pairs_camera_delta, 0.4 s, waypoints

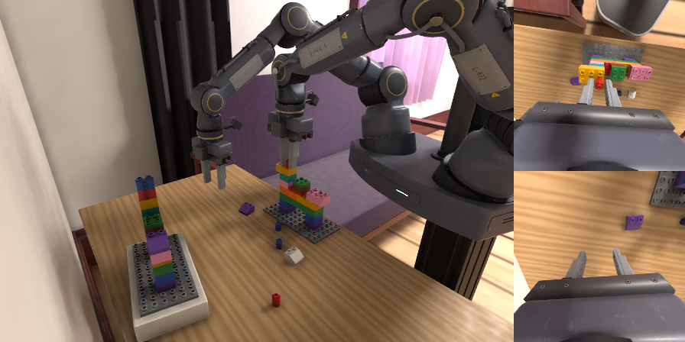R -118 29 826, 1 91 41, 74 27 -61, 50. L 79 -23 756, 1 91 42, 62 32 -71, 20. Base. Camera 455, -1 -91 -42

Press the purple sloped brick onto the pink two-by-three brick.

R: position x=+0 y=+0 z=+0 | L: position x=-2 y=-28 z=-20 rotation rx=+0.0 ry=-0.9 rz=-0.5 | base forward=+0 left=+0 turn_left=+0.0
